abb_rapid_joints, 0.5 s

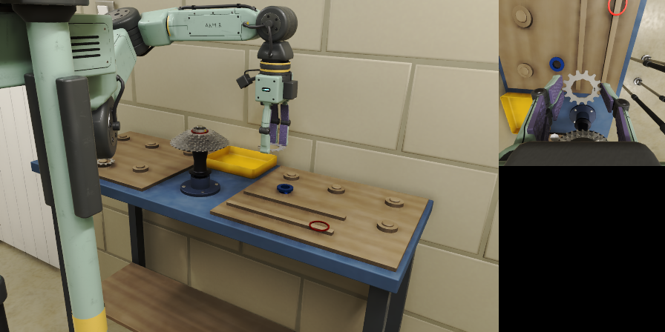R joints -38 109 75 119 -114 -93 2, 584 -173 154, 1 -1 -100, -100 -8 0, 59. Torso joints 618. Base. Camera -208 -580 424, 81 47 -35, 51 -86 3
MoveAbsJ [-38.3,109.4,74.8,118.7,-113.9,-92.7,1.7], vmax, fine, tool0;
g_MoveTo 59.2;
Set_torso [618.0];
Set_base [0.0,0.0,0.0];

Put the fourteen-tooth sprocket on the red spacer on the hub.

MoveAbsJ [-57.6,105.6,65.2,124.0,-117.1,-100.5,15.5], vmax, fine, tool0;
g_MoveTo 50.7;
